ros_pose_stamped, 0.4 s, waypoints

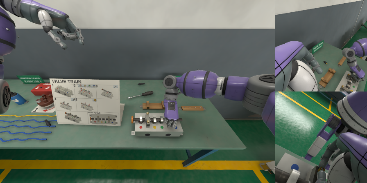R 373 -175 109, -5 0 -100, -99 12 5, 0, tips 17 36 106, 20 55 108, 6 43 67, -10 41 59. L 461 224 488, -40 -49 -77, -77 64 0, 25, tips 15 -19 125, 15 -75 125, 6 -43 74, -10 -40 66. Base. Head 0 42. Camera 115 0 576, 74 0 -67, 0 -100 0
right_pose: {position: {x: 0.3730, y: -0.1751, z: 0.1090}, orientation: {x: 0.662, y: -0.749, z: -0.017, w: 0.017}}
right_gripper: {position: 0.0000}
right_thumb: {thumb_x: 0.0169, thumb_y: 0.0360, thumb_z: 0.1060}
right_index: {index_x: 0.0205, index_y: 0.0553, index_z: 0.1082}
right_middle: {middle_x: 0.0065, middle_y: 0.0432, middle_z: 0.0666}
right_ring: {ring_x: -0.0100, ring_y: 0.0407, ring_z: 0.0589}
left_pose: {position: {x: 0.4613, y: 0.2237, z: 0.4881}, orientation: {x: 0.400, y: -0.853, z: 0.143, w: 0.304}}
left_gripper: {position: 0.0250}
left_thumb: {thumb_x: 0.0149, thumb_y: -0.0190, thumb_z: 0.1249}
left_index: {index_x: 0.0147, index_y: -0.0747, index_z: 0.1255}
left_middle: {middle_x: 0.0064, middle_y: -0.0433, middle_z: 0.0744}
left_ring: {ring_x: -0.0099, ring_y: -0.0402, ring_z: 0.0658}
base: {forward: 0.0000, left: 0.0000, turn_left: 0.000}
head: {pan: -0.001, tilt: 0.739}

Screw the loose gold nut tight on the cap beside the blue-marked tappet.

right_pose: {position: {x: 0.3763, y: -0.1753, z: 0.1088}, orientation: {x: 0.319, y: -0.948, z: -0.023, w: 0.008}}
right_thumb: {thumb_x: 0.0188, thumb_y: 0.0438, thumb_z: 0.1025}
right_index: {index_x: 0.0209, index_y: 0.0461, index_z: 0.1030}
right_middle: {middle_x: 0.0063, middle_y: 0.0437, middle_z: 0.0633}
right_ring: {ring_x: -0.0100, ring_y: 0.0414, ring_z: 0.0564}
left_pose: {position: {x: 0.4615, y: 0.2236, z: 0.4882}, orientation: {x: 0.400, y: -0.853, z: 0.143, w: 0.304}}
left_gripper: {position: 0.0249}
left_thumb: {thumb_x: 0.0150, thumb_y: -0.0190, thumb_z: 0.1249}
left_index: {index_x: 0.0146, index_y: -0.0745, index_z: 0.1254}
left_middle: {middle_x: 0.0063, middle_y: -0.0434, middle_z: 0.0746}
base: {forward: 0.0001, left: 0.0001, turn_left: 0.000}
head: {pan: -0.002, tilt: 0.738}
